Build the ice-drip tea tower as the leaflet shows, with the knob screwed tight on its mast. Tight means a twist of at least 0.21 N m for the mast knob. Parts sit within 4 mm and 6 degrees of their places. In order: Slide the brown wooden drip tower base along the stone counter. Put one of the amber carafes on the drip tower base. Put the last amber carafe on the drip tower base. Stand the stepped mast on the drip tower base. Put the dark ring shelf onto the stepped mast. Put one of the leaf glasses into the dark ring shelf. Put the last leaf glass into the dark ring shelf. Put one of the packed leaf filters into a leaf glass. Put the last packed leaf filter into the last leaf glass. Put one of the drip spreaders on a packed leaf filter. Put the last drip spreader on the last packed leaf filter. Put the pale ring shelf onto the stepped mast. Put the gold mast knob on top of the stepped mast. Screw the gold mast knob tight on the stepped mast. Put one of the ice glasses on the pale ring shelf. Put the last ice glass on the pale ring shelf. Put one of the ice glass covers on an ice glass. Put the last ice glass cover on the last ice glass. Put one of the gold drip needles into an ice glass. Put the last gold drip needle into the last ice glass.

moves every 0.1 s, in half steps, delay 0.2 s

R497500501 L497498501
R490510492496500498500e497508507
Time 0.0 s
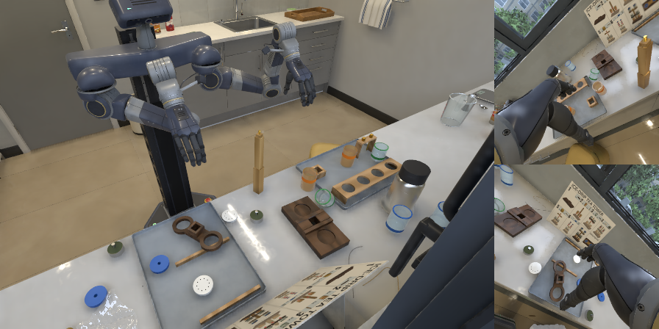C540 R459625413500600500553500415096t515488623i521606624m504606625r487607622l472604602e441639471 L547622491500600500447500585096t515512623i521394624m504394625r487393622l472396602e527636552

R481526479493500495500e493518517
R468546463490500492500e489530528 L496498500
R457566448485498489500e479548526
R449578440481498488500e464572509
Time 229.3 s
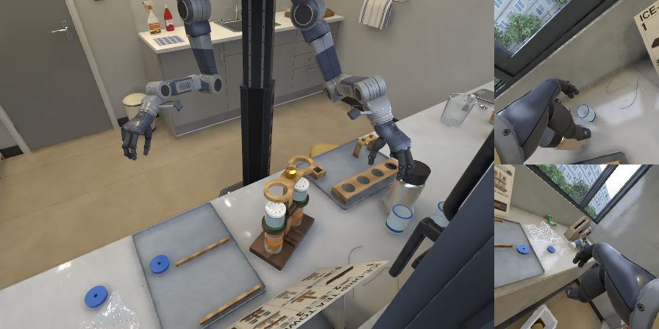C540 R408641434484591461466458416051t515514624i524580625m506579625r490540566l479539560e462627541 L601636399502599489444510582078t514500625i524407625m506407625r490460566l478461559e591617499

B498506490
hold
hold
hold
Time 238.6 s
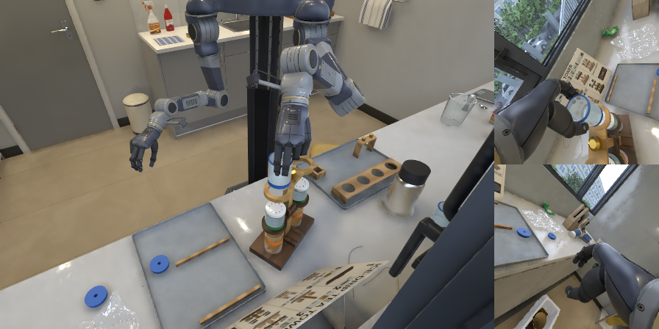C540 R406661439482591462462458417051t515514624i524580625m506579625r490540566l479539560e465647543 L521609375500600498517502598050t515488624i524422625m507424625r490457556l478459551e577600445

L498526504
L498518504
L500510504
hold
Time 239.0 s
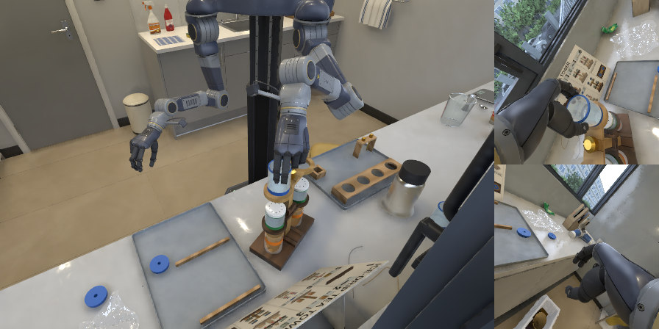C540 R406661439482591462462458417051t515514624i524580625m506579625r490540566l479539560e465647543 L521615375500600497517503598050t515488624i524422625m507424625r490457556l478459551e577604446

hold
L499502502
Lt501483498i499510499m500508498
Lt500494500i500503500m500503500
Lt500501500i500499500m500499500
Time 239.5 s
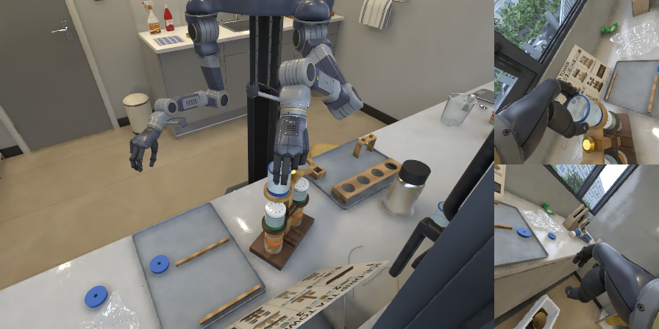C540 R406661439482591462462458417051t515514624i524580625m506579625r490540566l479539560e465647543 L521615375500600497517503598050t515488624i524422625m507424625r490457556l478459551e577604446

Lt500502500i500498500m500498500
L501500503t500503500i500497500m500497500
Lt500504500i500496500m500496500
Lt500508500i500490500m500488500r500502504l500501501
Lt500505500r500501504l501502506
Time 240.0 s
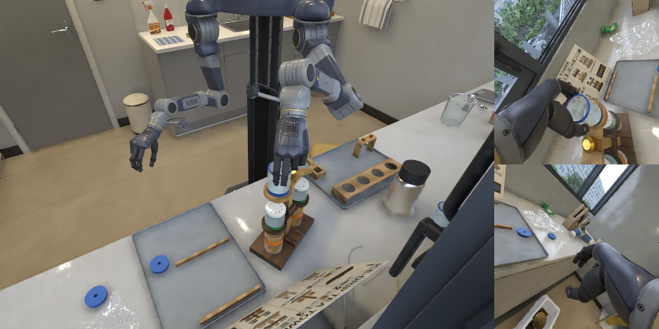C540 R406661439482591462462458417051t515514624i524580625m506579625r490540566l479539560e465647543 L521615375500600498517502598058t515492625i524418626m507420625r490457556l478459551e577604446

L498490504i499495500r500502507
L499458502l500501502
L507430499500498500500r500500503l500500502e498452480
L540440482500496500500t500499500r500500502
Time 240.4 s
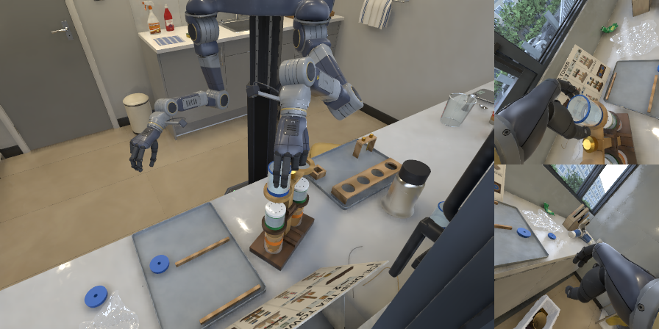C540 R406661439482591462462458417051t515514624i524580625m506579625r490540566l479539560e465647543 L521611375500600498517502598073t515497625i524410626m507410625r490460563l479461557e577602445

L579468466500492500500t500502500i500497500m500497500r500500502
L611500468500490500500l500500502
L627522481500490500500r500500501
L628542499500490500500e561532540
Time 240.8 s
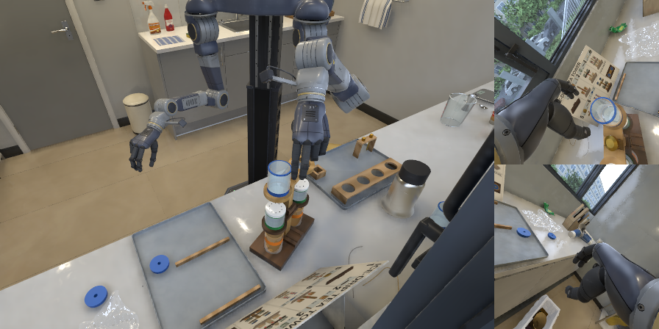C540 R406661439482591462462458417051t515514624i524580625m506579625r490540566l479539560e465647543 L536604369500600498512502599076t515499625i524407626m507407625r490460565l478461558e582597445

L625550513500488500500e562538549
L622556520500488500500
L619558521500490500500
L619560521500490500500
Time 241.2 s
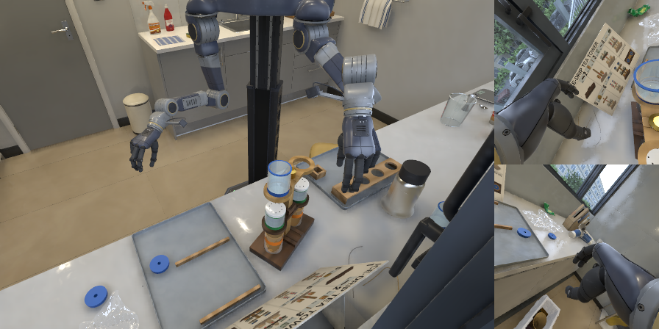C540 R406661439482591462462458417051t515514624i524580625m506579625r490540566l479539560e465647543 L564615370500600498504502600077t515499625i524407626m507407625r490460566l478461559e595605456

L619560521500488500500
L619560521500488500500e529528551
L619560521501490498500e526520547
L619560521501490498500e520518541
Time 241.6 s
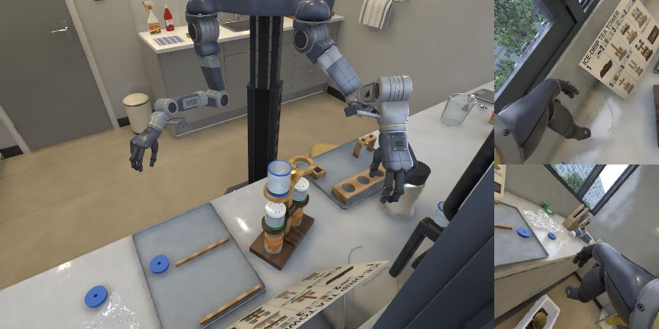C540 R406661439482591462462458417051t515514624i524580625m506579625r490540566l479539560e465647543 L590628373500600498495502600077t515499625i524407626m507407625r490460566l478461559e603614468

L619558521500488500500e516514535
L619560521500488500500e514508530
L617558520500490500500
L618560523501490498500
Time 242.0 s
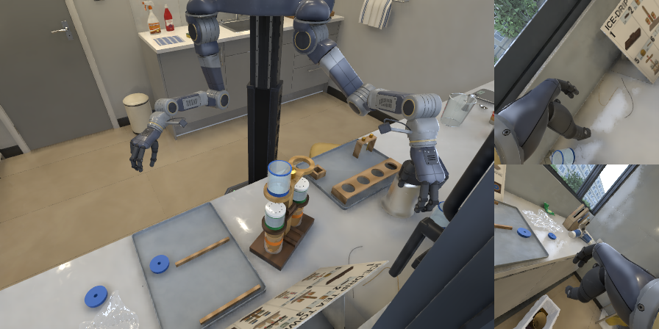C540 R406661439482591462462458418051t515514624i524580625m506579625r490540566l479539560e465647543 L617642377500600499487501599077t515499625i524407626m507407625r490460566l478461559e607617476

L618558523501490498500
L618558523498488499500
L617556527498488499500
L608552542501488498500
